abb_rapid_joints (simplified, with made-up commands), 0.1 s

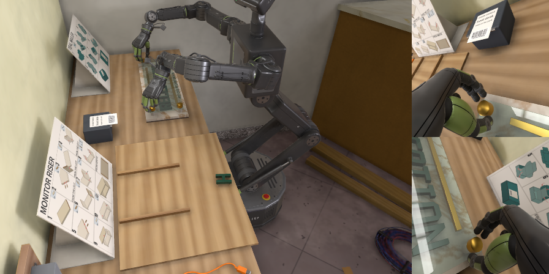R joints 93 72 -94 81 114 -59 -41, 515 -412 68, -1 0 -100, 74 68 0, 33, tips 15 23 124, 24 71 125, 6 71 125, -10 40 66, -21 39 59. L joints 108 12 -113 95 74 -91 125, 515 61 65, 1 0 -100, -73 -68 -1, 33, tips 15 -23 124, 23 -71 125, 6 -71 125, -10 -40 66, -21 -39 59. Torso joints 327. Base. Camera 559 1370 984, -17 -74 -65, -98 21 1
T_ROB_R: MoveAbsJ [93.3,72.5,-94.4,81.2,114.1,-59.4,-40.5], v10, fine, tool0;
T_ROB_R: g_MoveTo 33.1;
T_ROB_R: Set_thumb [15.0,22.6,124.2];
T_ROB_R: Set_index [23.6,70.5,125.5];
T_ROB_R: Set_middle [6.0,70.9,125.0];
T_ROB_R: Set_ring [-10.0,40.3,65.7];
T_ROB_R: Set_little [-21.4,39.2,59.4];
T_ROB_L: MoveAbsJ [107.7,12.3,-112.8,95.4,74.3,-90.5,125.1], v10, fine, tool0;
T_ROB_L: g_MoveTo 32.8;
T_ROB_L: Set_thumb [15.0,-23.0,124.1];
T_ROB_L: Set_index [23.4,-70.6,125.0];
T_ROB_L: Set_middle [6.0,-71.0,125.2];
T_ROB_L: Set_ring [-9.9,-39.9,66.1];
T_ROB_L: Set_little [-21.1,-39.1,59.3];
Set_torso [327.1];
Set_base [0.0,0.0,0.0];

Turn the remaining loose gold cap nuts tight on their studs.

T_ROB_R: MoveAbsJ [92.9,72.6,-94.4,81.5,114.1,-58.8,-40.6], v30, fine, tool0;
T_ROB_R: g_MoveTo 32.9;
T_ROB_R: Set_thumb [15.2,22.5,124.2];
T_ROB_R: Set_index [23.6,70.8,124.9];
T_ROB_R: Set_middle [6.0,71.3,125.0];
T_ROB_R: Set_ring [-10.0,40.5,65.8];
T_ROB_R: Set_little [-21.0,39.2,59.6];
T_ROB_L: MoveAbsJ [107.6,12.2,-112.8,95.3,74.2,-90.5,125.2], v20, fine, tool0;
T_ROB_L: g_MoveTo 32.7;
T_ROB_L: Set_thumb [15.1,-22.8,124.1];
T_ROB_L: Set_index [23.4,-71.2,125.0];
T_ROB_L: Set_middle [6.0,-71.2,125.2];
T_ROB_L: Set_ring [-10.1,-40.6,65.6];
T_ROB_L: Set_little [-21.2,-39.1,58.9];
Set_base [-0.1,0.1,0.0];
